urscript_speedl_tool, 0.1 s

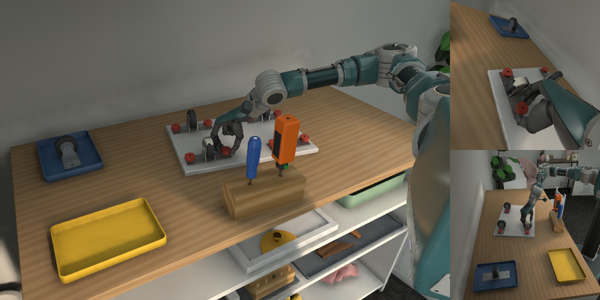R 18 517 825, -4 100 -9, -88 1 47, 28, tips 17 26 124, 24 70 125, 5 69 125, -10 40 63, -21 39 56. Base. Camera 557, 1 54 84, 100 -3 0

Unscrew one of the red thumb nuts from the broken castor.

speedl(in_tool([0.001, -0.004, -0.001, -0.12, 0.01, 1.23]), a=5)
rq_move(183)
set_thumb([0.000, 0.000, 0.000])
set_index([0.000, -0.010, 0.002])
set_middle([0.000, 0.000, 0.000])
set_ring([0.000, 0.000, 0.000])
set_little([0.000, 0.000, 0.000])
set_base([0.000, 0.000, 0.00])
